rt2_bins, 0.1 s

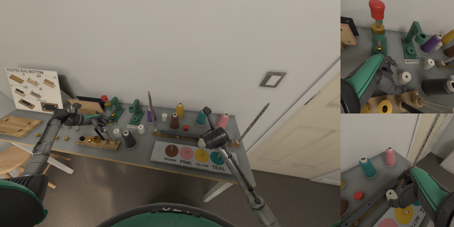R 434 -165 109, 42 27 -87, 37 -92 -11, 43, tips 15 7 125, 15 86 126, 6 44 74, -10 40 66, -22 39 59. L 480 394 64, -17 -71 -68, -96 -3 28, 43, tips 15 -7 124, 16 -86 125, 6 -43 75, -10 -40 66, -21 -39 60. Base. Head 4 44. Camera 90 6 596, 71 5 -71, 7 -100 0

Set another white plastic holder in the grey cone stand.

0 129 131 124 126 132 117 141 128 128 128 128 128 128 128 128 128 128 128 128 128 128 128 128 128 128 128 128 128 142 128 128 128 128 128 128 128 128 128 128 128 128 128 128 128 128 128 128 128 128
